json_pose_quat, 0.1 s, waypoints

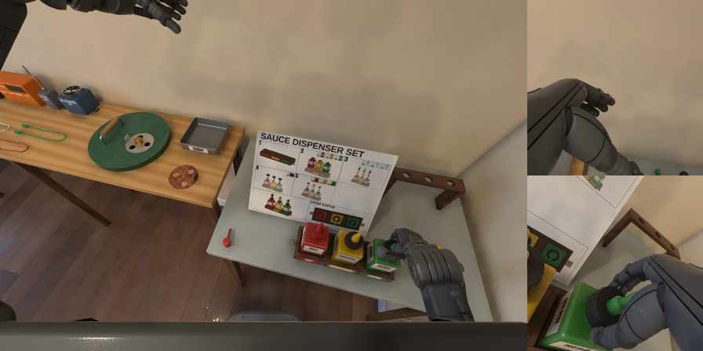R 315 -350 150, 0 -1 -100, 87 -50 0, 46, tips 14 10 105, 20 68 105, 5 69 105, -8 36 47, -18 35 43. L 561 144 611, 7 -81 -58, -99 -11 2, 81, tips 13 10 103, 18 -89 104, 3 -89 105, -11 -90 102, -24 -88 86. Base. Head 0 55. Camera 125 2 768, 57 0 -82, 0 -100 0
{"right": {"position": [0.315, -0.350, 0.150], "rotation": [0.003, 0.865, 0.502, -0.002], "gripper": 0.046, "thumb": [0.014, 0.010, 0.105], "index": [0.020, 0.068, 0.105], "middle": [0.005, 0.069, 0.105], "ring": [-0.008, 0.036, 0.047], "little": [-0.018, 0.035, 0.043]}, "left": {"position": [0.561, 0.144, 0.611], "rotation": [0.312, 0.665, -0.591, 0.333], "gripper": 0.081, "thumb": [0.013, 0.010, 0.103], "index": [0.018, -0.089, 0.104], "middle": [0.003, -0.089, 0.105], "ring": [-0.011, -0.090, 0.102], "little": [-0.024, -0.088, 0.086]}, "base": [0.000, 0.000, 0.000], "head": [0.001, 0.960]}

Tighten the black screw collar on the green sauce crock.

{"right": {"rotation": [0.003, 0.777, 0.630, -0.001], "gripper": 0.052, "thumb": [0.013, 0.005, 0.105], "index": [0.019, 0.072, 0.105], "middle": [0.006, 0.073, 0.105], "ring": [-0.008, 0.036, 0.048], "little": [-0.018, 0.035, 0.044]}, "left": {"position": [0.561, 0.143, 0.611], "rotation": [0.312, 0.666, -0.591, 0.333]}, "base": [0.000, 0.000, -0.001], "head": [-0.005, 0.960]}
